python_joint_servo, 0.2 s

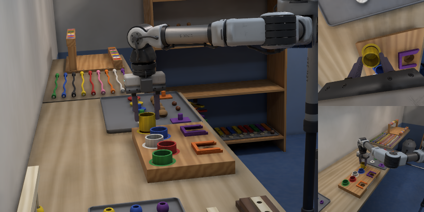R joints -64 97 92 97 83 88 57, 749 142 78, -1 1 -100, -100 0 1, 47. Torso joints 670. Base. Camera 920 1574 481, -14 -96 -25, -99 15 -5
arm.servo_j([-1.115, 1.700, 1.605, 1.692, 1.450, 1.529, 0.997])
arm.gripper.move(0.047)
torso.move(0.670)
base.move(0.000, 0.000, 0.000)

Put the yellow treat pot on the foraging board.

arm.servo_j([-1.114, 1.682, 1.625, 1.696, 1.470, 1.512, 0.993])
arm.gripper.move(0.037)
